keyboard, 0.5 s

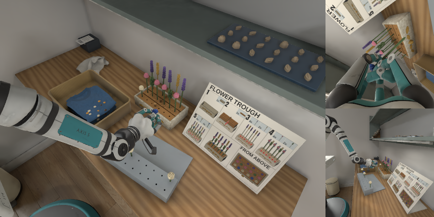R -18 626 497, 49 36 80, -85 -2 53, 6, tips 0 -5 143, -11 3 116, 7 12 148, -8 11 148, 21 7 90. Base. Camera 847, 1 76 65, 100 -2 0

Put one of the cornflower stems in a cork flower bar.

> a24 r5 w118 q19 l1 x6
